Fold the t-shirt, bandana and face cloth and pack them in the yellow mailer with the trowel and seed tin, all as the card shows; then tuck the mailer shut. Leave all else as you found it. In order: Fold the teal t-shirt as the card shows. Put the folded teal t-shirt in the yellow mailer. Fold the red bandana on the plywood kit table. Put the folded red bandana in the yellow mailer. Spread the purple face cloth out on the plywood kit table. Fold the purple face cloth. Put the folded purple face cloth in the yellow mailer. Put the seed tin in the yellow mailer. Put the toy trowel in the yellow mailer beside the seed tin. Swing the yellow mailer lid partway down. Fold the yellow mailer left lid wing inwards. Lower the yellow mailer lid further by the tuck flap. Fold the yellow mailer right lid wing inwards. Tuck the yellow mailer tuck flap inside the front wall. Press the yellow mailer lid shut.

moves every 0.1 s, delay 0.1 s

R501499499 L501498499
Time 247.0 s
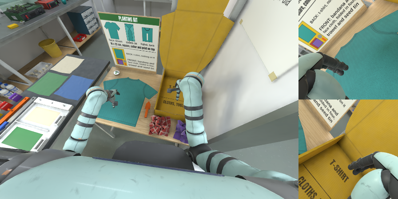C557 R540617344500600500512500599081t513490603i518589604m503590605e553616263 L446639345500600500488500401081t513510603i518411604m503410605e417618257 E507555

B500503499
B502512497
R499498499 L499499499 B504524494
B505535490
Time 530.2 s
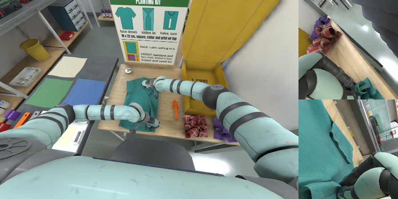C559 R493651371496592539409480537000t511532606i516545606m503545606e561578302 L505652296500600500400500508001t511471605i516457606m503458607e410597293 E507555

hold
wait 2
R500498498t503519494i501489496m501493497 L500498499500500501500m501507496
R500497498500500501500t503510496i501497498m501499498 L500498499500500502500t503489496i502503498m501501498
R500497498500501502500t502497498i501508500m500508498 L501498499501500502500t502501499i502489501m500490499
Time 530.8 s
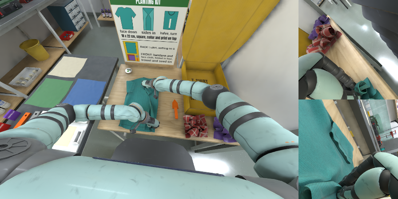C559 R493651371496592539409480537000t511532606i517545606m503545607e560578302 L505652296499600500400499508001t511471605i516457606m503458607e411597294 E507555

R501497498501501502500t501489498i500514500m500512499 L501498500501501503500t502507499i502486500m500490498
R501497498501500503500t501487499i500512499m500512500 L500498500500500504500t501509499i501487499m500487499
R500497498501500503500m500507500 L499498499500500504500t500508500
R499497498501501503500t500496500i500502499m500502500 L498497499500500504500t500504500i500497500
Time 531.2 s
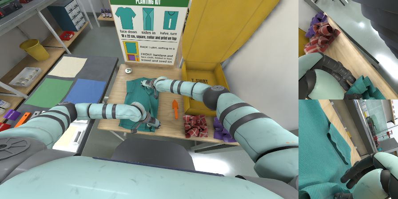C559 R492651371493591540410477538019t513525604i518556606m503556605e561579301 L505652296495600500400495508017t513476604i518445605m503447605e412596295 E507555

R499497497501501504500 L498497500501500505500t500501500
R499497498501501504500 L498498500501500505500
R498498498501501504500 L497498500500500505500i500501500
R497498497501500504500 L496498499500500505500
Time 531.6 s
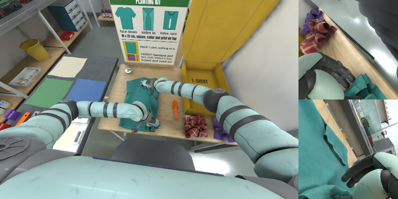C559 R492650371489591541412472539025t513521604i518558605m503558605e563581300 L503651297488599501401488508025t513479604i518442605m503442605e414595297 E507555

R496498498501500503500 L495499499
R493498498 L492499500500500502500
R490499497 L489499500
R489500497 L488499500
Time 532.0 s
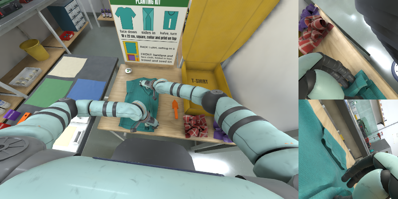C559 R489650371485590542414468539025t513521604i518558605m503558605e561583299 L500651297483599501402483508024t513479604i518442605m503442605e413594298 E507555

R488499498 L487499500
R488499498 L487499500
R490499498 L488500500
R491498498 L489500500
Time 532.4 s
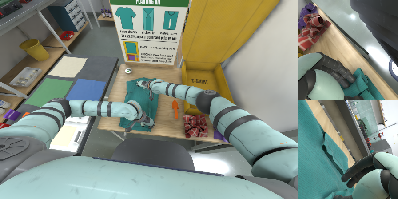C559 R484651371485590542414468539025t513521604i518558605m503558605e556582299 L495651297483598501402483508024t513479604i518442605m503442605e408592297 E507555

R491498497 L490499500
R492498497 L491499500
R493498498 L491499500
R493498498 L492499499
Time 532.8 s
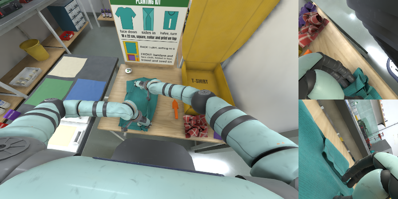C559 R480651371485590542414468539025t513521604i518558605m503558605e551582299 L490651298483598501402483508024t513479604i518442605m503442605e404590296 E507555

R494498498 L493499499
R496498498 L494499500
R497497497 L496499499
L498499499
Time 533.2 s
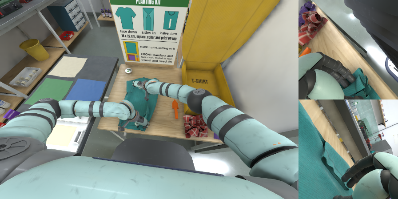C559 R477651371485590542414468539025t513521604i518558605m503558605e547580299 L486651298483598501402483508024t513479604i518442605m503442605e401588295 E507555

R500498498
hold
hold
hold
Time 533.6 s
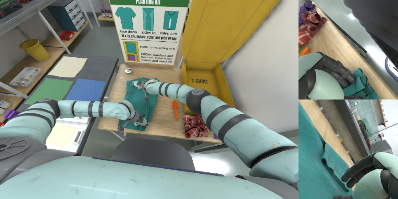C559 R476651371485590542414468539025t513521604i518558605m503558605e546580299 L486652298483598501402483508024t513479604i518442605m503442605e400588294 E507555

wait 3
L501500499
L501501499
L500501499
hold
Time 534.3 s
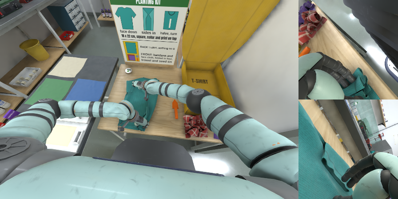C559 R476651371485590542414468539025t513521604i518558605m503558605e546580299 L486652298483598501402483508024t513479604i518443605m503442605e401588294 E507555

hold
L502500499
L504500499
L506499498i499499500
L508500498m500500501
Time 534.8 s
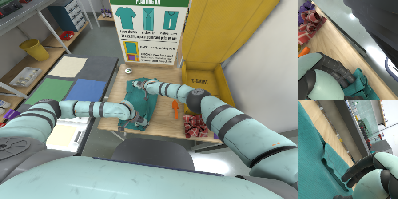C559 R476651371485590542414468539025t513521604i518558605m503558605e546580299 L486652298483598501402483508024t513479604i518443605m503443605e401589294 E507555

L510500498
L512500498m500499501
L513500498m500498501
L514501498m500497501
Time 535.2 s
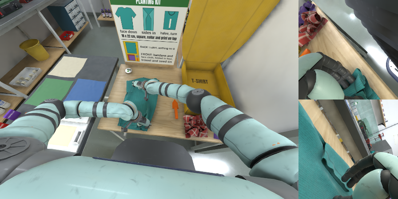C559 R476651371485590542414468539025t513521604i518558605m503558605e546580299 L490653297483598501402483508023t513479604i517443605m503444605e405591295 E507555

L515501498i501498501
L514501498i501497501m500496501
L513501497i501496501m500495502
L511501497
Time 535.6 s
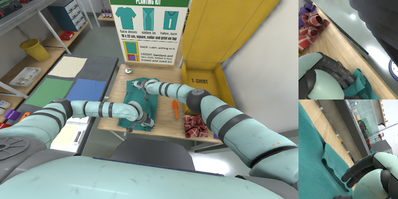C559 R476651371485590542414468539025t513521604i518558605m503558605e546580299 L496653297483598501402483508022t513479604i518445605m503445604e410593297 E507555

L510501498i500495501m500495502
L508501498m500494502
L506501499i500494501
Lm500494502
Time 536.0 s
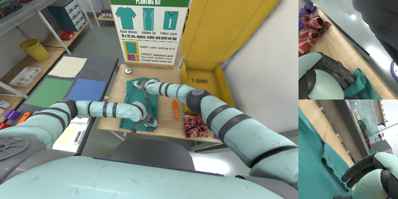C559 R476651371485590542414468539025t513521604i518558605m503558605e546580299 L500653296483598501402483508022t513479604i518444605m504444605e414594298 E507555

Lm500494502
L501501499m500494502
Li501494501m500494502
Lt500501500i501493501m500493502
L500501499501500500500t500506500i500487500m500486501
L498501500t500512500i500480499m500479500
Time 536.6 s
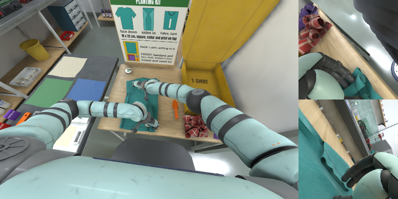C559 R476651371485590542414468539025t513521604i518558605m503558605e546580299 L501653297483599501402483508024t513479604i518442605m504443605e414594298 E507555

L497501501t500511501i500479499m500478500
L496501500500500499500t500508500i500483499m499481499
L496502500500500498500i500489499
L496503500500500496500
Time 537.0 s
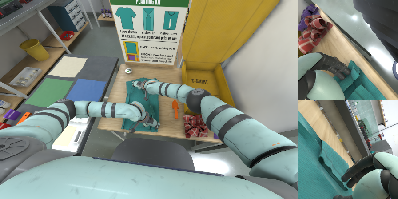C559 R476651371485590542414468539025t513521604i518558605m503558605e546580299 L500652297485599502402485508054t513491605i518424605m504425604e412594298 E507555

L496503499499500494500i500498500m500496501
L496503499499500493500i500502501m500500502
L496503500500500493500i500505501m500502502
L497503500500500493500i501507501m500505501
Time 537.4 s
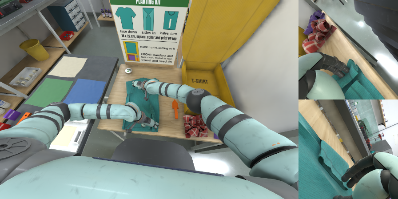C559 R476651371485590542414468539025t513521604i518558605m503558605e546580299 L498653297496600501400496508061t513492604i517419604m503419605e407594294 E507555

L498503499499500495500i501508501m500507501
Li501508501m500507501
Lt500494500i500505500m500501500
Lt501488499i500507500m500502500
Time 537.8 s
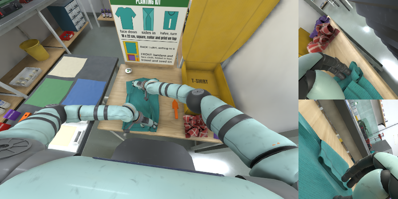C559 R476651371485590542414468539025t513521604i518558605m503558605e546580299 L498654297503600500400503508055t513492604i518425605m503424605e404594292 E507555

Lt501483498i499510500m500504500
Lt501485498i500511500m500505500
L499501499t500493500i500508500
Lt500499501m500504500
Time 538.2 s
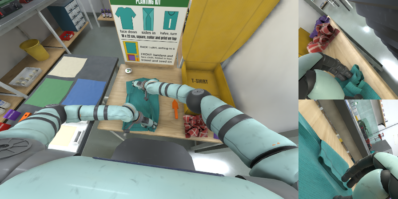C559 R476651371485590542414468539025t513521604i518558605m503558605e545580299 L498654297503600500400503508032t514476603i518433605m504428605e403594291 E507555

Lt499502501m500503500
Lm500503500
Lt500502500
hold
Lt500502501
Li500501500
Lt500502500
L499501500t500502500m500500501
L498501500t500508501i500496501m500497501
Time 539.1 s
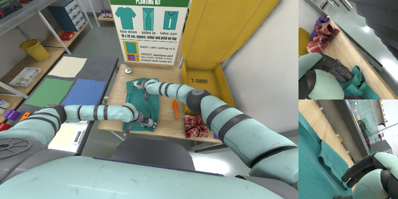C559 R476651371485590542414468539025t513521604i518558605m503558605e545580299 L498654297503600500400503508033t513479604i518435605m504432605e403594291 E507555

L497501500t500516501i500489501m500492501
L497501500t500520500i500486500m500490500
R501498498 L497501499i500487499m500490500
L498501499i500490498m500492499
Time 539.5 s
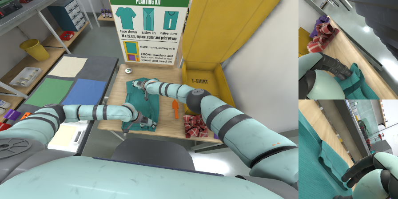C559 R476651371485590542414468539025t513521604i518558605m503558605e546580299 L496654297503600500400503508058t513495605i518425606m504424605e403593291 E507555

L499501499i500493499m500494500
L498500499
L498500499t500502500
hold
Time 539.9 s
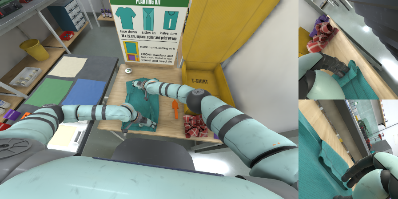C559 R476651371485590542414468539025t513521604i518558605m503558605e546580299 L495654297502600500400502508070t513500605i518417605m504418605e402593291 E507555

hold
Lt500495500i500505501m500502500
Lt500489500i500509501m500505500
Lt501485500i500512501m500506500
Lm500506501
Li500507500m500506500
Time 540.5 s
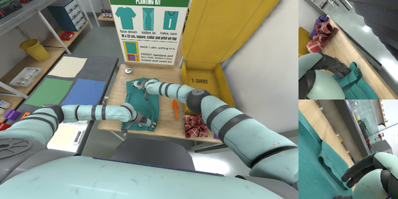C559 R476651371485590542414468539025t513521604i518558605m503558605e546580299 L495654297502600500400502508057t513492605i517423606m504422605e402593291 E507555

L500501500t500497499i500505499m500506500
Lt500500499
Lt499500500i500504500m500504501
Lm500504500
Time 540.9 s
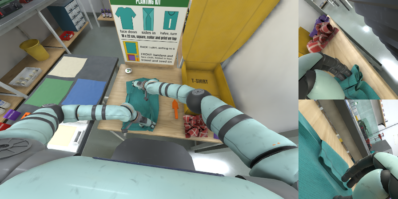C559 R476651371485590542414468539025t513521604i518558605m503558605e546580299 L495654297502600500400502508044t513485605i517429605m504428605e402593291 E507555

Li500502500
hold
Li500501500
Lm500502501
Lt500501500
R501496498 L500500499501500502500t500504500i500498500m500499501
R501493498 L500498499501500503500t500511500i500492500m500493500
R502491497499500500500 L500497500500500504500t500515500i500489500m500489500
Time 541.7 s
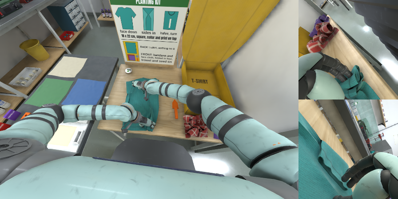C559 R476651371485590542414468539025t513521604i518558605m503558605e546581299 L495654298502600501400502508043t513487605i517431605m504431605e402593291 E507555

R503490496498501499500 L501496500500500505500i500490500m500489500
R504490496498501499500 L501495500501500505500i500493500m500491500
R505488496498500500500 L501494500501500505500
R507488494497501500500 L500493500500500505500i500500499m500499500
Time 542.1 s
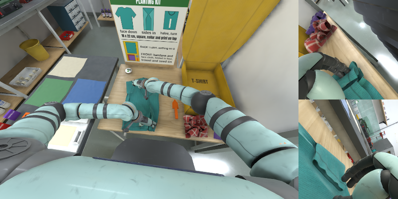C559 R477648370487591540414470540025t513521604i518558605m503558605e551583299 L495652298496600501400496508067t513500605i518420606m504420605e404592293 E507555

R509488492497502500500 L499492499500500505500i500501500m500501500
R514488489496503500500 L498491499500500505500i500501500m500502500
R519489485495504500500 L496490500501500505500
R522490483496505500500 L495492500501500505500
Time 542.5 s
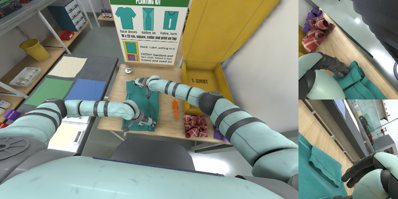C559 R480643368488592536415472544025t513521604i518558605m503558605e560584298 L494650298489599501401489508071t513502605i518419605m504418605e405590296 E507555

R524490482496505500500 L495494499500500504500
R526490482495504500500 L494496500
R526491483495504500500 L492499500500500501500
R526491483495504500500 L492499500
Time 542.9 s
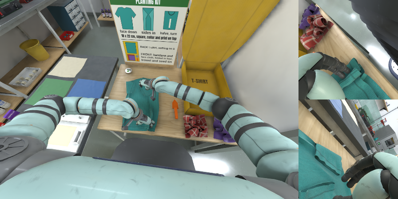C559 R492639360491595530418476552025t513521604i518558605m503558605e574588294 L491647298482598502402482508070t513502605i518419605m504419605e404587298 E507555

R527493482495504500500 L492499500
R526494481495504500500 L493499499
R525495481494503500500 L493499499
R524496483494503500500 L493500500
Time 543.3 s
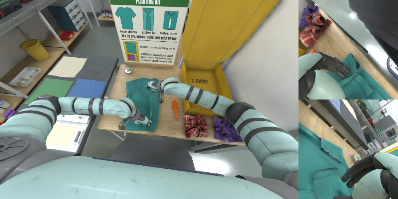C559 R504636352492597524422479559025t513521604i518558605m503558605e587589289 L487647299482598502402482508070t513502605i518419605m504419605e401586297 E507555

R523497484495503500500 L493501501
R520498485496503500500 L494501501
R518498486496502500500 L495501500
R515498488497502500500 L495501499
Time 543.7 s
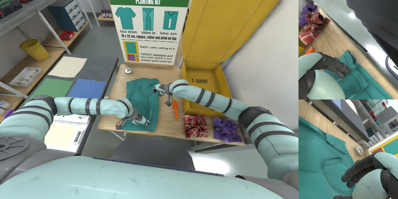C559 R513635345493598517425483564025t513521604i518558605m503558605e596588284 L484648299482598502402482508070t513502605i518419605m504419605e399585296 E507555

R512499490498502500500 L496500499
R507499494
R502499498499500500500
hold
